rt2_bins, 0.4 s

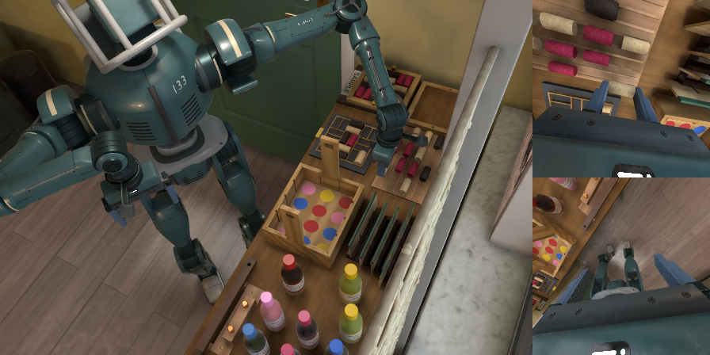R 334 -115 352, 0 0 -100, 0 -100 0, 110. L 333 503 69, 0 -1 -100, 59 -80 1, 44. Base. Camera 968 6 1221, -55 13 -82, 42 90 -13

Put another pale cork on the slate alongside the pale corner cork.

0 128 128 128 128 128 128 0 66 105 129 122 123 126 168 128 128 128
